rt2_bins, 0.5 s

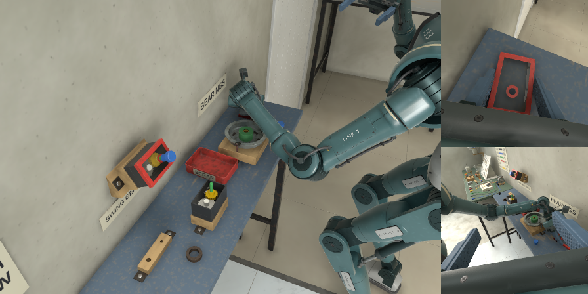R 329 -49 1146, 14 96 -25, 99 -13 8, 110. L 572 133 819, 30 -65 -70, -91 -41 0, 58. Camera -31 1033 1530, 49 -60 -64, -78 -63 0

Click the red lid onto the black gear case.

0 128 128 128 128 128 128 0 129 129 151 128 128 152 145
